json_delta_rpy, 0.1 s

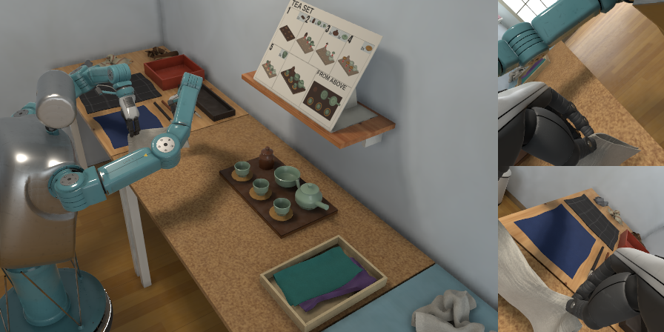R 651 -12 160, 0 0 -100, 7 100 0, 0, tips 19 45 122, 17 56 126, 5 45 123. L 469 12 157, 0 0 -100, 8 100 0, 0, tips 17 -39 122, 21 -53 124, 4 -45 124. Base. Camera -93 -1439 1098, 49 64 -59, 80 -60 1

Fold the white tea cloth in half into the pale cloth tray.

{"right": {"position": {"x": 0.0, "y": -0.1, "z": 5.5}}, "left": {"position": {"x": -0.3, "y": 0.1, "z": 5.3}}}
